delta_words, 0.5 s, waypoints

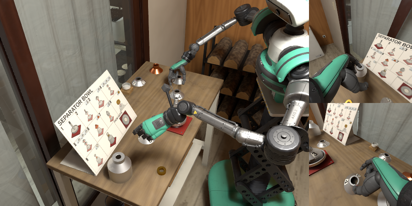R 114 969 1380, 2 87 -50, -100 1 -4, 37, tips 15 11 124, 15 82 125, 6 43 74, -10 40 66, -21 39 59. L -60 810 837, -39 77 50, 78 0 62, 34, tips 15 -13 124, 15 -80 125, 6 -43 74, -10 -40 66, -22 -39 59. Base. Camera 1846, -1 63 78, 100 2 0

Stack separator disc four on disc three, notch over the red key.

R left 4 down 1 tipaway 1 ccw 13 open 1t500500500i500501500m500500500r500500500l501500499 L down 1 open 1t500501500i500500500m500500500r500500500l500501499 B500500500
